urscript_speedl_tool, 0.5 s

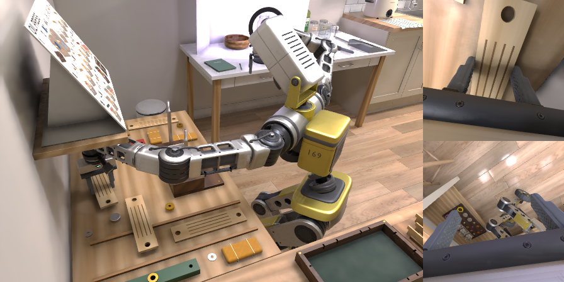R 258 542 1414, 0 100 0, 100 0 4, 110. L -357 710 765, -1 100 0, -87 -1 -50, 55. Base. Camera 1539, 1 56 83, 100 -2 0

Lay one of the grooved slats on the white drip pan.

speedl(in_tool([0.000, -0.001, 0.000, 0.00, 0.00, 0.00]), a=5) # right
rq_move(0) # right
speedl(in_tool([0.043, -0.159, -0.035, 0.01, 0.00, 0.05]), a=5) # left
rq_move(149) # left
set_base([0.000, 0.000, 0.000])
